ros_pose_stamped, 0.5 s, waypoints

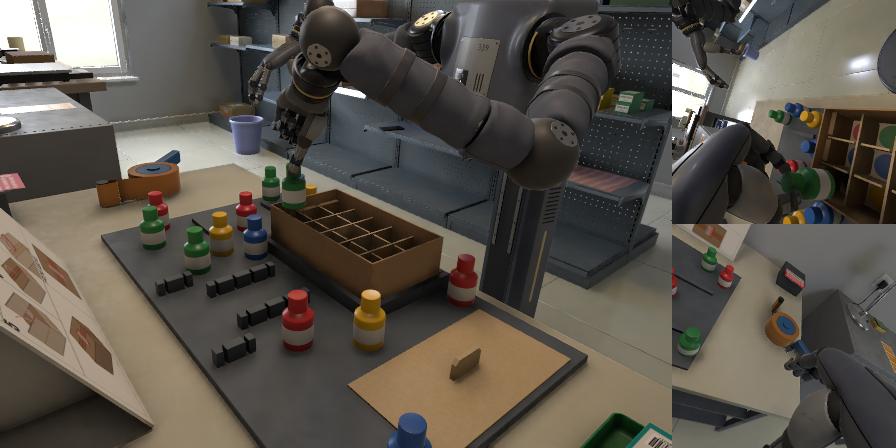R 472 -246 191, 0 0 -100, 100 0 0, 96, tips 15 -12 123, 21 106 124, 4 106 125, -13 107 122, -28 104 102. L 584 167 166, 30 -13 -94, 39 92 0, 9, tips 16 -30 124, 16 -62 125, 7 -45 63, -10 -42 56, -22 -42 51. Base. Camera 824 847 386, -38 -83 -41, -91 41 3
right_pose: {position: {x: 0.4723, y: -0.2461, z: 0.1909}, orientation: {x: -0.707, y: -0.707, z: 0.000, w: 0.000}}
right_gripper: {position: 0.0960}
right_thumb: {thumb_x: 0.0149, thumb_y: -0.0120, thumb_z: 0.1231}
right_index: {index_x: 0.0211, index_y: 0.1056, index_z: 0.1242}
right_middle: {middle_x: 0.0040, middle_y: 0.1063, middle_z: 0.1253}
right_ring: {ring_x: -0.0125, ring_y: 0.1067, ring_z: 0.1216}
right_little: {little_x: -0.0281, little_y: 0.1044, little_z: 0.1022}
left_pose: {position: {x: 0.5840, y: 0.1671, z: 0.1663}, orientation: {x: 0.198, y: 0.966, z: -0.033, w: 0.165}}
left_gripper: {position: 0.0090}
left_thumb: {thumb_x: 0.0155, thumb_y: -0.0297, thumb_z: 0.1241}
left_index: {index_x: 0.0158, index_y: -0.0624, index_z: 0.1255}
left_middle: {middle_x: 0.0065, middle_y: -0.0449, middle_z: 0.0630}
left_ring: {ring_x: -0.0103, ring_y: -0.0421, ring_z: 0.0560}
left_little: {little_x: -0.0219, little_y: -0.0416, little_z: 0.0505}
base: {forward: 0.0000, left: 0.0000, turn_left: 0.000}

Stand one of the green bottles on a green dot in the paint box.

right_pose: {position: {x: 0.4724, y: -0.2463, z: 0.1908}, orientation: {x: -0.707, y: -0.707, z: 0.000, w: 0.000}}
left_pose: {position: {x: 0.5836, y: 0.1655, z: 0.1158}, orientation: {x: 0.198, y: 0.966, z: -0.033, w: 0.164}}
left_gripper: {position: 0.0000}
left_thumb: {thumb_x: 0.0169, thumb_y: -0.0415, thumb_z: 0.1211}
left_index: {index_x: 0.0173, index_y: -0.0520, index_z: 0.1216}
left_ring: {ring_x: -0.0105, ring_y: -0.0423, ring_z: 0.0559}
left_little: {little_x: -0.0215, little_y: -0.0416, little_z: 0.0504}
base: {forward: -0.0001, left: 0.0000, turn_left: 0.000}
